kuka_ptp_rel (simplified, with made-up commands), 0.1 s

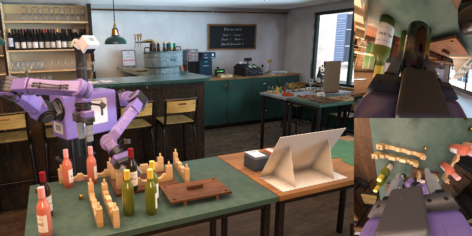R joints 142 46 48 97 90 105 -86, 501 -259 1121, 0 0 -100, -100 0 0, 61. L joints 101 -13 55 71 -102 -77 -49, 619 -98 928, 78 10 -62, -13 99 0, 54. Torso joints 760. Base. Camera 1741 -942 1507, -69 69 -22, 71 70 -2

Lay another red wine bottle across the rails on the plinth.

L: PTP_REL {A1 0.00, A2 -0.07, A3 0.06, A4 -0.15, A5 0.06, A6 -0.01, A7 -0.12}
L: GRIP(43.8)
